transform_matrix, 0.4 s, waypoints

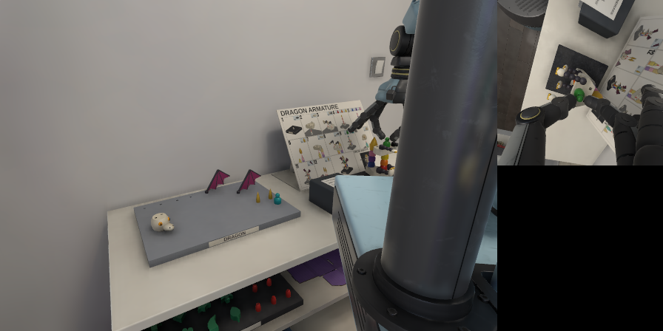R 700 -1 189, 6 6 -100, 54 84 9, 13, tips 0 -19 174, 30 111 168, 0 18 177, -30 110 168. Camera -233 291 409, 93 17 -34, 17 -98 -4
matrix: -0.843 0.535 0.060 0.700 0.538 0.840 0.064 -0.001 -0.016 0.087 -0.996 0.189; gripper: 0.013; thumb: 0.000 -0.019 0.174; index: 0.030 0.111 0.168; middle: 0.000 0.018 0.177; ring: -0.030 0.110 0.168

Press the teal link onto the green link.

matrix: -0.889 0.456 0.055 0.664 0.459 0.886 0.070 0.069 -0.016 0.087 -0.996 0.203; gripper: 0.029; thumb: 0.000 -0.027 0.176; index: 0.030 0.123 0.159; middle: 0.000 0.025 0.178; ring: -0.030 0.123 0.158
